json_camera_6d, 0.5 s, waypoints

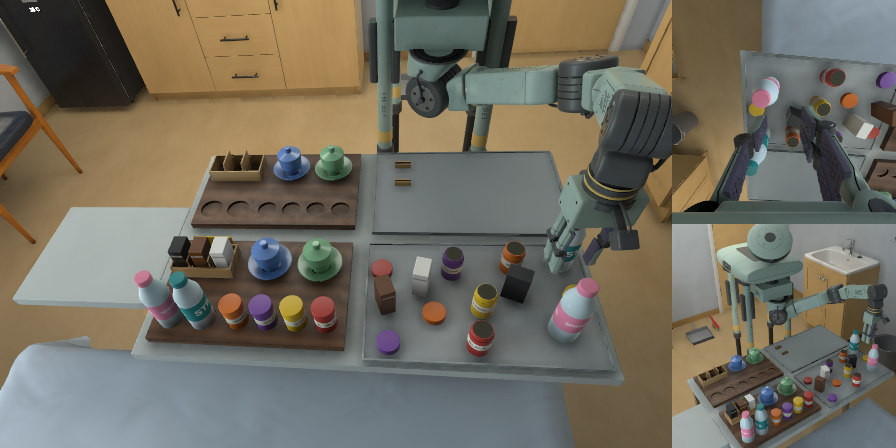R 362 47 683, 9 64 76, -100 4 8, 43. Base. Camera 804, -10 -65 -76
{"arm": {"position": [0.362, 0.047, 0.683], "rotation": [-0.020, 0.763, -0.646, -0.996, 0.045, 0.083], "gripper": 0.043}, "base": [0.000, 0.000, 0.000]}

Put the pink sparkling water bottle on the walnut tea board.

{"arm": {"position": [0.401, 0.073, 0.682], "rotation": [-0.095, 0.762, -0.640, -0.991, -0.009, 0.137], "gripper": 0.043}, "base": [0.000, 0.000, 0.000]}
